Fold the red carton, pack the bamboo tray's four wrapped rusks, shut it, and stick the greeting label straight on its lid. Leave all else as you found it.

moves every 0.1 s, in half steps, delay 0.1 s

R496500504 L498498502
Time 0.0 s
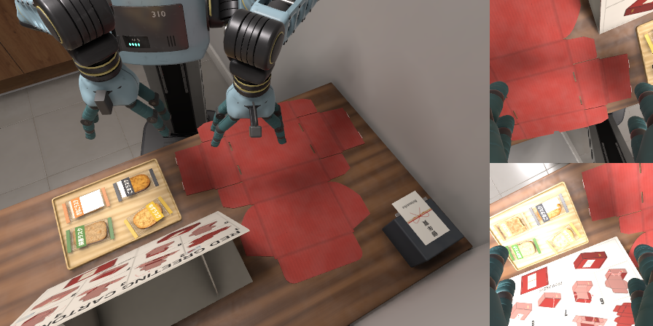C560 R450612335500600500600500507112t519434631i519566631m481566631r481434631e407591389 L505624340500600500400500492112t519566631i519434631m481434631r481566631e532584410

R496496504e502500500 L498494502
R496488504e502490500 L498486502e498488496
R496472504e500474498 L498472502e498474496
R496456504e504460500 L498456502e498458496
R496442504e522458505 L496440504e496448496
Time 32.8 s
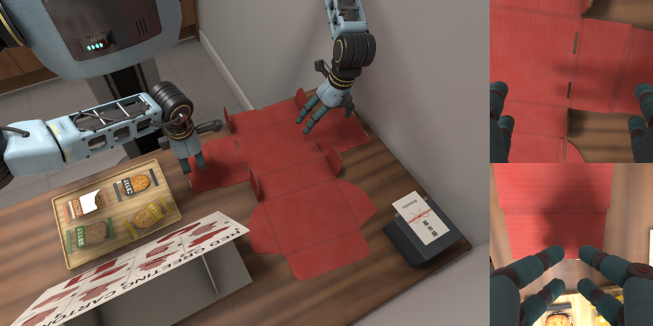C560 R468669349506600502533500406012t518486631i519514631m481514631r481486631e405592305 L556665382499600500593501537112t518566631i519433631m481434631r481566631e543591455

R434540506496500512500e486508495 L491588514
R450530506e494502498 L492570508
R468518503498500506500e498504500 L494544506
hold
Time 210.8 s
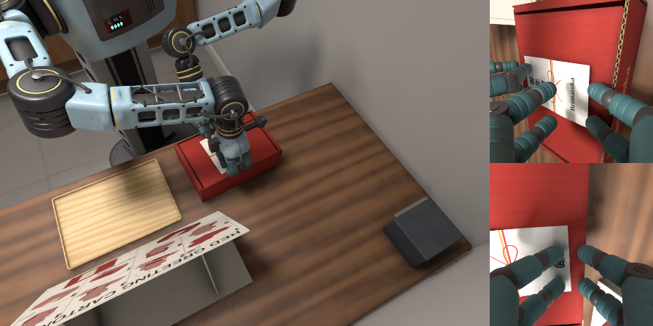C560 R497665345505600491551490415012t518486631i519514631m481514631r481486631e420599336 L481662370532579447459562567028t519522631i519479631m481478631r481522631e525614445

L463522571486502491500e500516506
R498504502 L468544563484502489500e496526502
R494504510t500501501 L480566541482502489500e492536500
R489504520r500499500 L491578518486500491500e488542498
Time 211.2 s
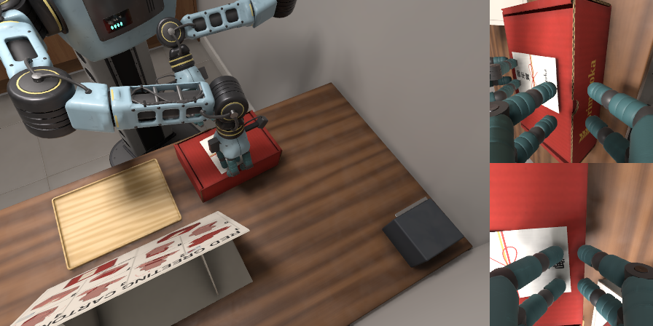C560 R497665345505600492551490414012t518486631i519514631m481514631r481487631e420599336 L476664380535573442462568563028t519522631i519478631m481478631r481522631e525617446

R481504531t501499501 L500570500490500494500e490534500
R477504537 L504556494494500496500e492524500
R473504539r500497501 L502532494
R473504539t500496501r500497501
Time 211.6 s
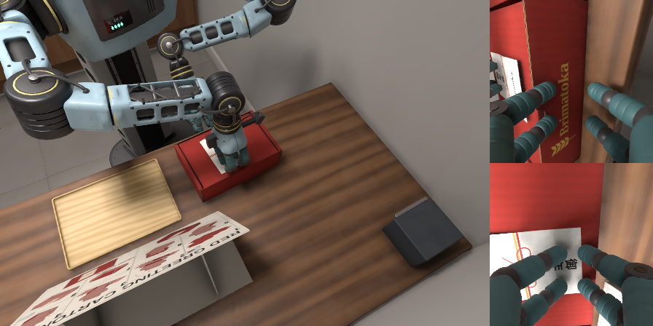C560 R495666349506599491551490414009t519489631i519514631m481514631r481488630e419598335 L475676382538568437466574558028t519522631i519478631m481478631r481522631e523622445

R474504541t500495501r500496501
R474504541r500496502 L500502500
R474504541t500495502r500495502
R474504541t500495502r500495502e498490500
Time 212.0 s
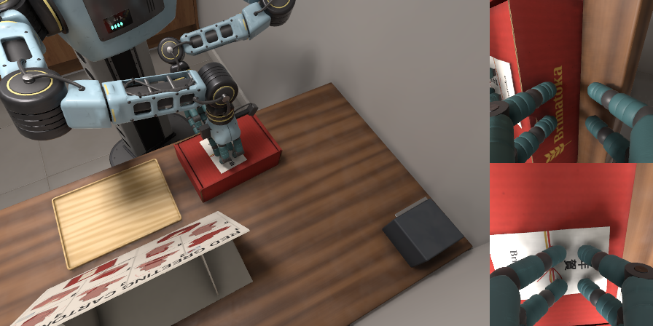C560 R491666355506599491551489414010t519488630i519514631m481514631r481488630e417598334 L476678381538567436466574558028t519522631i519478631m481478631r481522631e523623445

R474504541r500495502e502492502
R474504541
R475504539
R477504535
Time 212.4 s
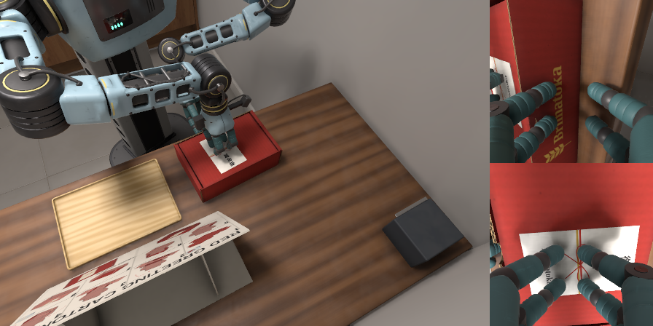C560 R487666362506599491551489414012t519486631i519514631m481514631r481486631e417596334 L476678381538567436466574558028t519522631i519478631m481478631r481522631e523623445

hold
R490504512
R494504506r500495501
hold
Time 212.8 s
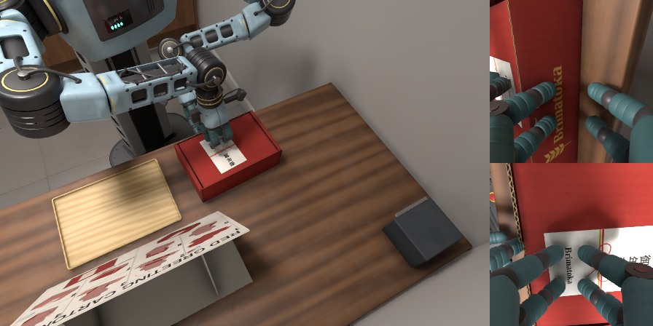C560 R485666365506599491551490414012t519486631i519514631m481514631r481486631e417596334 L476678381538567436466574558028t519522631i519478631m481478631r481522631e523623445

hold
Rr500496501
R498496500t499484500i500512500m500512500r500483501 L498492508504500504500t500512500i500487500m500488500r500512500
R498482500t499469498i500524500m500524500r500468499 L495480518516500509500t500516500i500483500m500484500r500516500
R498462498t500467497i500522500r500466498 L499460530533500519500t500513500i500486500
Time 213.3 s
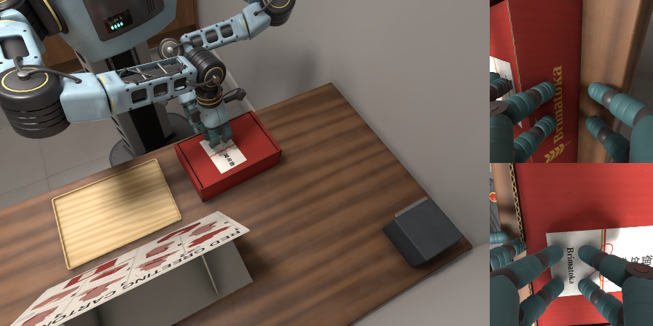C560 R485666366506599492551490414026t518477632i519519631m481520631r481478632e417596334 L476678382537568437465573559039t519529631i519473631m481473631r481527631e524623446

R498442494t500486498r500485498 L510436540551498528500i500490500
R483436485t500502501r500500499 L528418545563498538500i500496500e536436551
R459442472502500502500t500507502r500507501 L546402544572500543500m500498500e534426555
R434454456504500504500t500506501 L565400538568500541500
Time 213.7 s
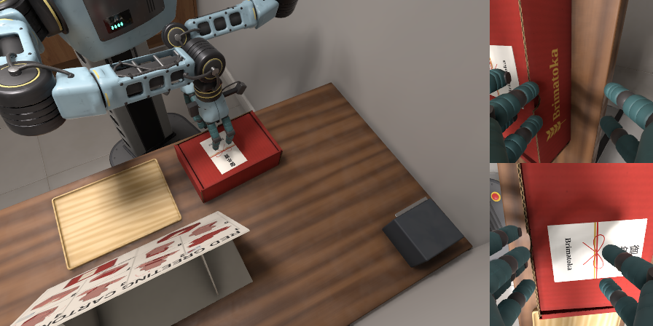C560 R484657364506599491551490414063t518458631i519537631m481537631r481458630e413592332 L478668388525588460455548576060t519538631i519462631m481463631r481538631e529614453

R416464447 L587406527555500536500
R408468439506500504500e403490470 L603424518541500528500
R404470440506500506500e397492474 L617442512527500519500
R402472440506500506500e393496480 L624456507518500511500
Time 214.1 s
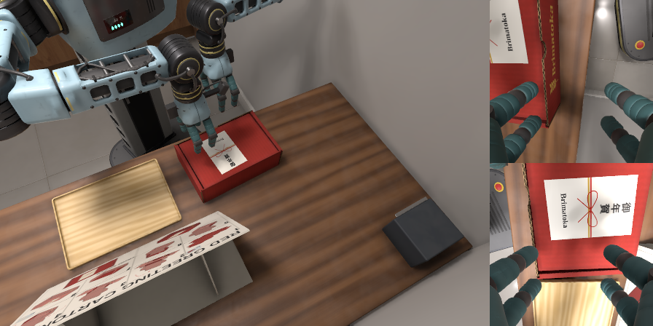C560 R471651355504600494551493414060t518462631i519538631m481538631r481462631e397590327 L492655393507599488449514585060t519538631i519462631m481462631r481538631e532606463

R402472440506500506500e391502486 L628462505512500508500
R406474442506500506500e396508492 L626466503510500506500
R414476445506500506500e410506499 L620470503510500504500
R426480453 L606474504508500504500
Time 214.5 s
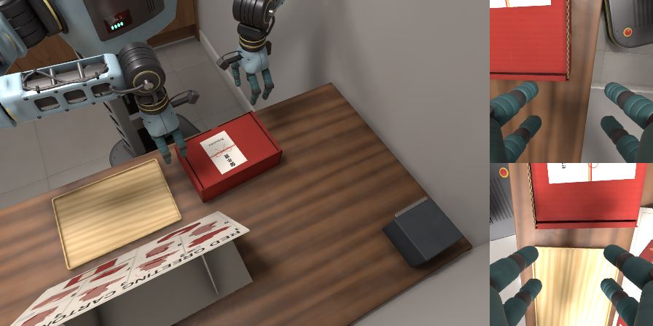C560 R458647347502600497551497414059t518462631i519538631m481538631r481462631e383590325 L510649394502600495449505586060t519538631i519462631m481462631r481538631e533604468

R441484464 L584478503506500502500
R459488476502500504500 L558484504504500500500
hold
L512496502
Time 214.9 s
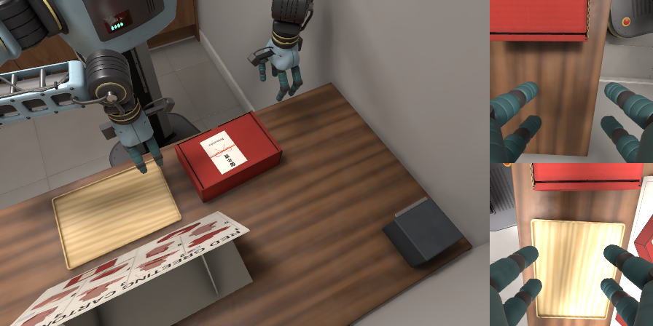C560 R447644340501600500551500414059t518462631i519538631m481538631r481462631e371592326 L526645394499600500449500586060t519538631i519462631m481462631r481538631e533603470

hold
hold
hold
hold
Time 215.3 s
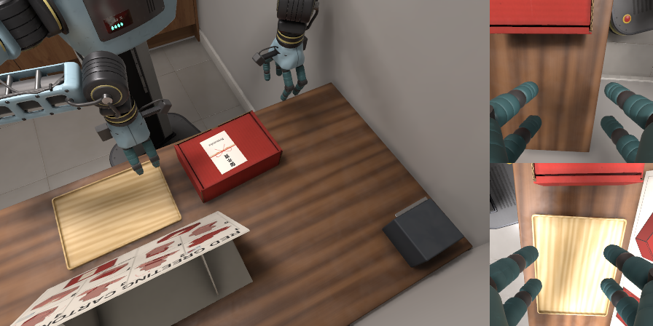C560 R446644339500600500551500414059t518462631i519538631m481538631r481462631e371592326 L527645394500600500449500586060t519538631i519462631m481462631r481538631e533603470

hold
hold
hold
hold
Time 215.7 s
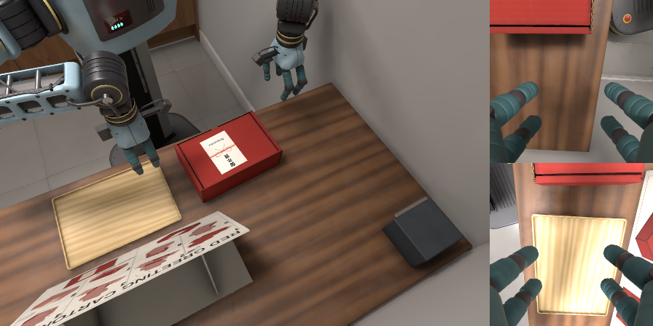C560 R446644339500600500551500414059t518462631i519538631m481538631r481462631e371592326 L527645394500600500449500586060t519538631i519462631m481462631r481538631e533603470

hold
hold
hold
hold
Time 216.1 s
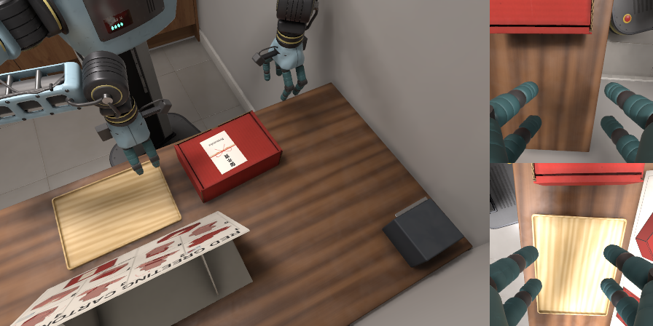C560 R446644339500600500551500414059t518462631i519538631m481538631r481462631e371592326 L527645394500600500449500586060t519538631i519462631m481462631r481538631e533603470

done
